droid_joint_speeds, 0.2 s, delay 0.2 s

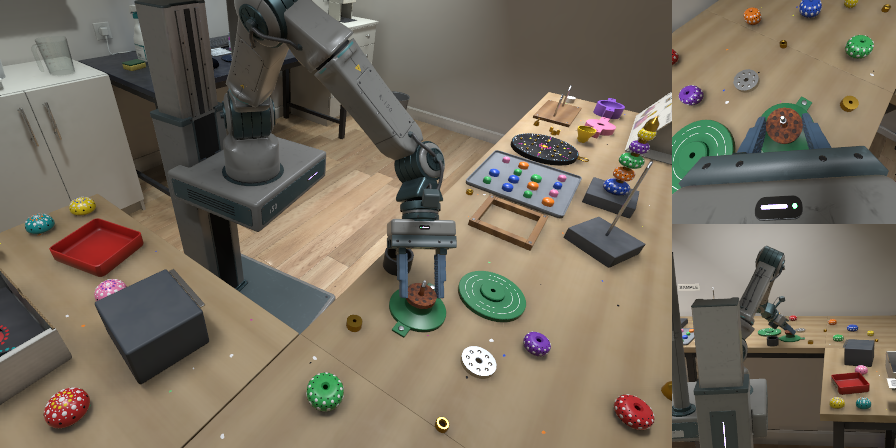R joints 44 39 41 109 -97 52 -61, 610 -244 44, 36 -61 -70, -86 -50 0, 51. Torso joints 452. Camera 675 -732 525, -35 72 -60, 88 47 6

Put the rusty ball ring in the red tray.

[0.00, -0.01, 0.00, 0.00, 0.01, 0.00, -0.01, 0.63, 0.000]
